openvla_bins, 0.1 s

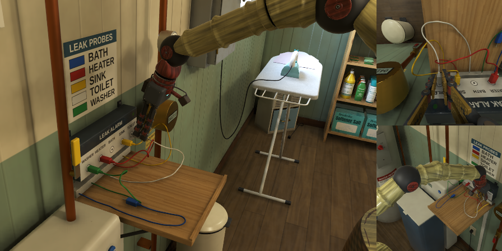R -138 18 1064, -37 78 51, -36 38 -85, 14. Camera 589, 7 -90 -43

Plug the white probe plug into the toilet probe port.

126 128 128 128 128 128 0
